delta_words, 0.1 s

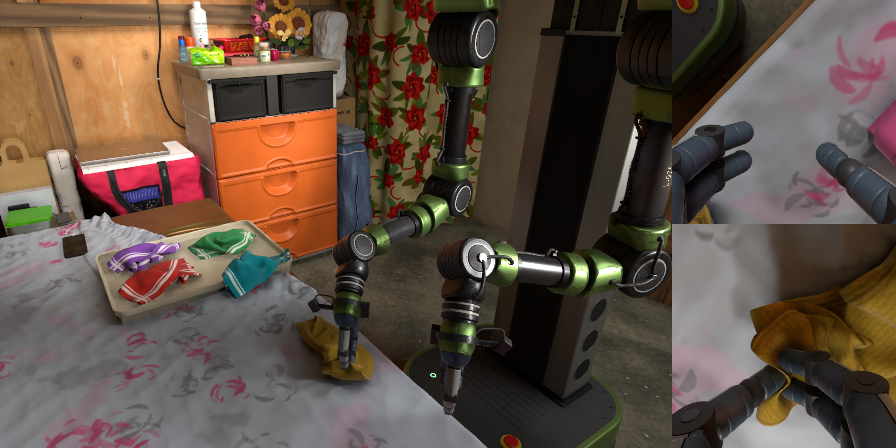R 17 669 774, -4 97 -25, 17 25 95, 0, tips 0 -8 145, 12 4 146, -12 4 147. L 196 600 611, 0 100 0, -27 0 -96, 45, tips 0 32 146, 12 -30 146, -12 -30 147. Base. Camera 1192, 0 41 91, 100 0 0

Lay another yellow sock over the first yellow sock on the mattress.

R right 2 up 1 away 13 tipnear 9 ccw 1 tipleft 1t500527483i500478488m500477487 L right 0 open 1t500500500i500500500m500499499 B500500500
